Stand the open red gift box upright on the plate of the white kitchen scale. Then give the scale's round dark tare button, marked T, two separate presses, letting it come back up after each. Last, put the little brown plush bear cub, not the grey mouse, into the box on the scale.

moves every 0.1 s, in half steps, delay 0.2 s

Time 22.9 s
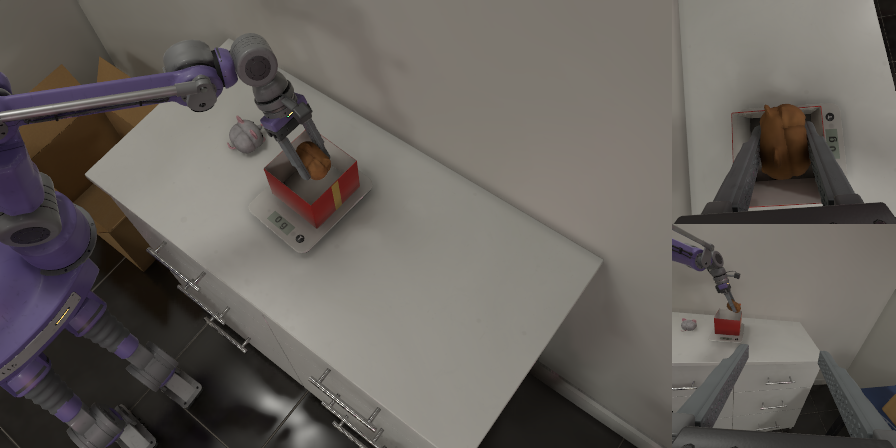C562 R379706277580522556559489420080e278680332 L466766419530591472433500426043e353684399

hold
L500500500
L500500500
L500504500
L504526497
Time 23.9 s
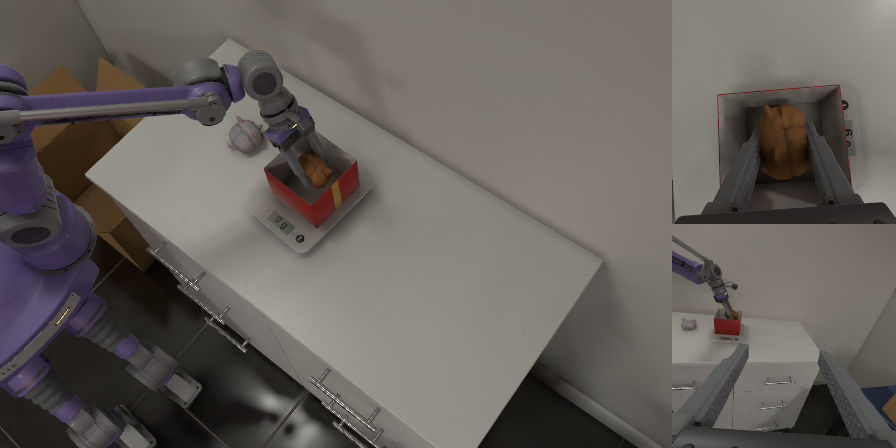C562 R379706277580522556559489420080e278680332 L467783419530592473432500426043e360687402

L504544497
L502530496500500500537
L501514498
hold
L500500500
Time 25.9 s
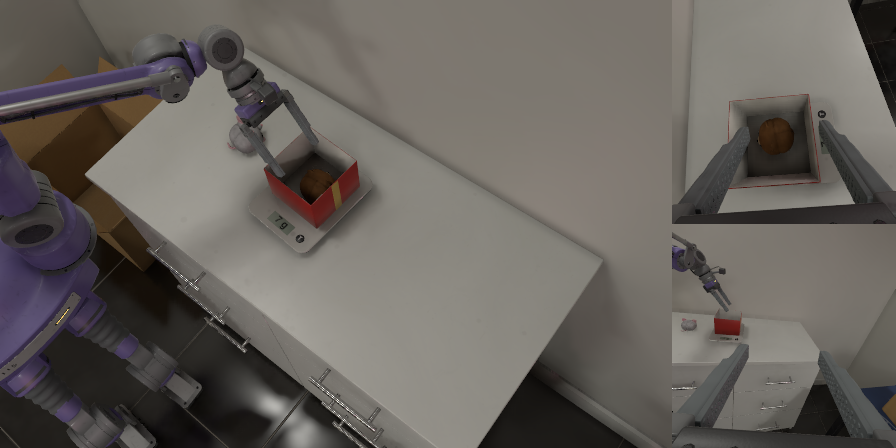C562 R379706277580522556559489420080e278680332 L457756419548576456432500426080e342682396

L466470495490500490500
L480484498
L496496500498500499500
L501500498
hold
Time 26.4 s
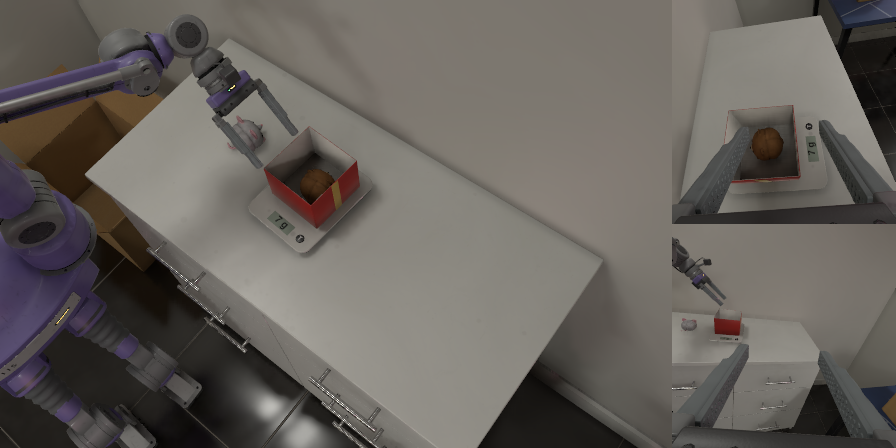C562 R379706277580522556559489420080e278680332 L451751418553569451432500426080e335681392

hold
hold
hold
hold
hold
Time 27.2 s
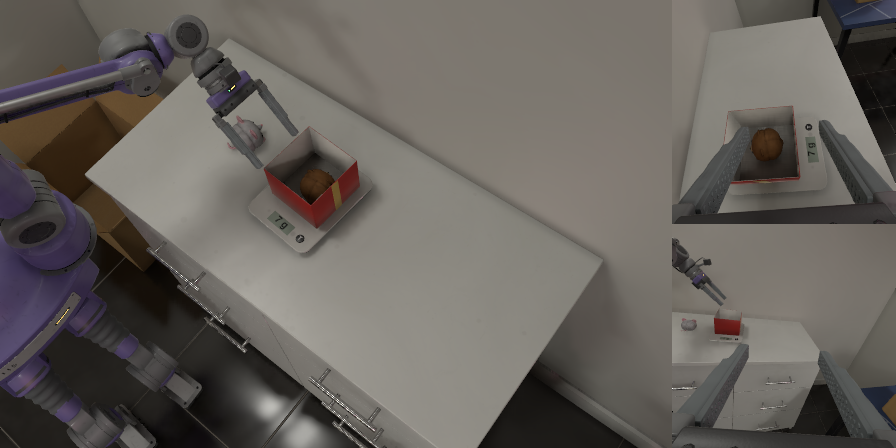C562 R379706277580522556559489420080e278680332 L451751418553569451432500426080e335681392

done
